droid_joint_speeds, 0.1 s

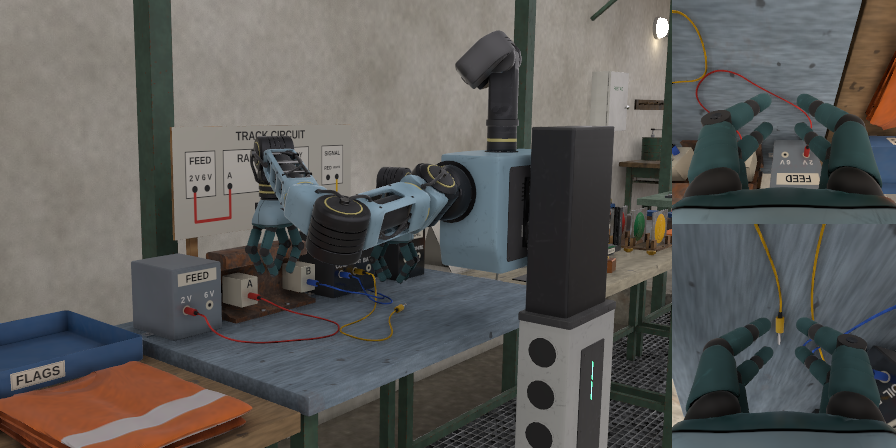R joints 80 16 -83 117 83 -99 81, 315 18 92, 0 -1 -100, 95 32 0, 25, tips 19 -21 131, 19 21 131, -19 21 131, -19 -21 131. L joints 131 103 -111 129 95 -110 -61, 313 401 170, 0 0 -100, -1 100 0, 25, tips 19 21 131, 19 -21 131, -19 -21 131, -19 21 131. Torso joints 648. Base. Camera -747 1399 467, 66 -73 -14, -74 -67 0

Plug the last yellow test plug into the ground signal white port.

[-0.01, 0.00, -0.01, 0.01, -0.01, 0.01, 0.00, 0.77, 0.000, 0.000, 0.000, 0.000, 0.000, 0.000, 0.000, 0.000, 0.000, 0.000, 0.000, 0.000, 0.00, 0.00, 0.00, 0.00, 0.00, 0.00, 0.00, 0.77, 0.000, 0.000, 0.000, 0.000, 0.000, 0.000, 0.000, 0.000, 0.000, 0.000, 0.000, 0.000, 0.000, 0.000, 0.000, 0.00]
